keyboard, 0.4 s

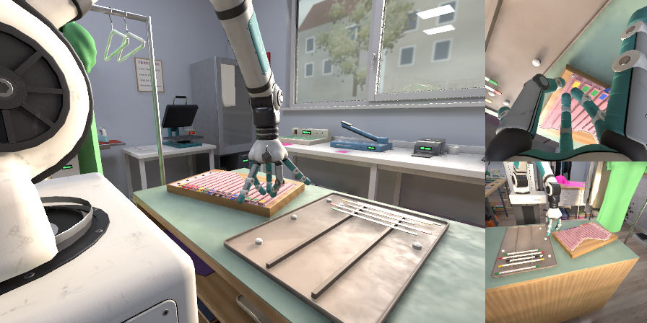R 71 223 644, 4 100 2, -48 0 88, 17, tips 0 -16 147, 112 -36 130, 9 14 147, -10 13 147, -110 -36 132. Base. Camera 299, 0 21 98, 100 2 0

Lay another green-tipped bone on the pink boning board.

> d56 s3 e16 x1
